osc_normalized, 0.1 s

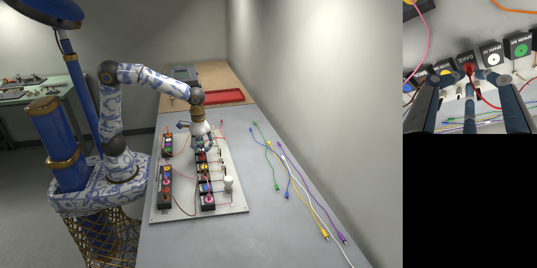R 453 -61 97, 3 3 -100, 76 65 4, 22, tips 0 -19 147, 16 10 146, -17 9 146. Base. Camera 412 -934 702, 4 85 -52, 99 -9 -7

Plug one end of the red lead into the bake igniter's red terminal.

[0.000, 0.000, 0.000, 0.000, 0.000, 0.000, 0.69, 0.000, 0.000, 0.000, 0.000, 0.000, 0.000, 0.000, 0.000, 0.000, 0.000, 0.000, 0.000]
